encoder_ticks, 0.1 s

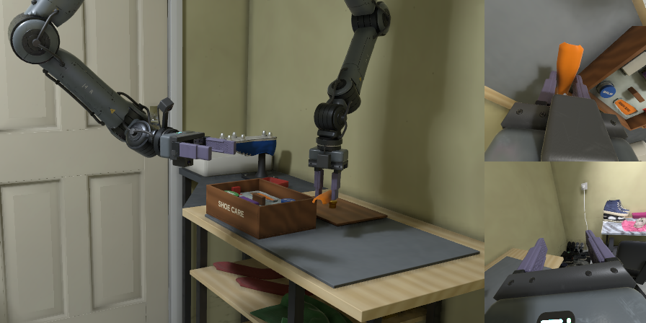R joints -17 40 -81 95 69 26 -151, 211 -130 302, 91 42 0, 42 -91 0, 76. L joints -30 54 -47 109 -10 -49 16, 68 280 128, 0 0 -100, -84 -54 0, 35. Torso joints 771. Base. Camera 1313 -727 528, -84 50 -20, 51 86 2
1860,2508,1121,3127,2832,2347,329,76,1709,2662,1512,3285,1936,1488,2234,35,771,0,0,2048

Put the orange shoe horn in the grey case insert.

1859,2508,1121,3128,2832,2347,329,76,1717,2696,1427,3311,2021,1486,2059,32,771,0,0,2048
